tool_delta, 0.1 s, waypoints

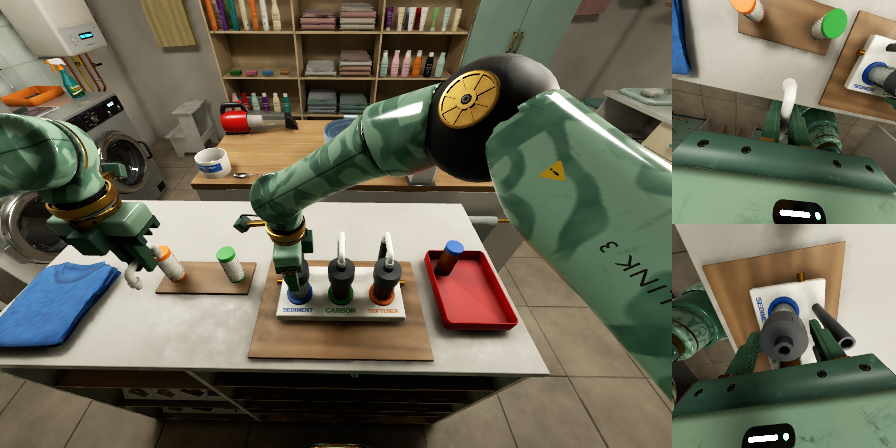R -89 459 313, 0 100 1, -8 -1 100, 68. L -332 352 256, 0 100 0, 100 0 -2, 11. Base. Head 0 45. Camera 590, 0 71 71, 100 0 0

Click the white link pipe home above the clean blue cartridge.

R500501501500500451500 L500500501500500499489 B500500500 E499500
